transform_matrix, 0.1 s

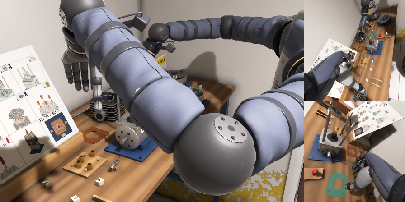R 559 -184 912, 0 0 -100, 69 73 0, 53, tips 15 0 125, 15 92 125, 6 44 75, -10 40 66, -21 39 60. L 515 245 1092, 0 0 -100, -52 85 0, 96, tips 15 12 123, 21 -106 124, 4 -106 125, -13 -107 122, -28 -104 102. Base. Camera 225 841 1380, 24 -88 -42, -97 -26 -1
right matrix: -0.727 0.687 -0.003 0.559 0.687 0.727 -0.002 -0.184 0.001 -0.004 -1.000 0.912; gripper: 0.053; thumb: 0.015 0.000 0.125; index: 0.015 0.092 0.125; middle: 0.006 0.044 0.075; ring: -0.010 0.040 0.066; little: -0.021 0.039 0.060
left matrix: -0.854 -0.520 0.001 0.515 -0.520 0.854 -0.005 0.245 0.002 -0.005 -1.000 1.092; gripper: 0.096; thumb: 0.015 0.012 0.123; index: 0.021 -0.106 0.124; middle: 0.004 -0.106 0.125; ring: -0.013 -0.107 0.122; little: -0.028 -0.104 0.102
base: 0.000 0.000 0.000

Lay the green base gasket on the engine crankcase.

right matrix: -0.809 0.587 0.004 0.559 0.587 0.809 0.003 -0.183 -0.001 0.004 -1.000 0.879; gripper: 0.038; thumb: 0.015 0.011 0.114; index: 0.015 0.080 0.110; middle: 0.006 0.043 0.075; ring: -0.010 0.041 0.066
left matrix: -0.854 -0.520 0.001 0.515 -0.520 0.854 -0.005 0.244 0.002 -0.004 -1.000 1.092
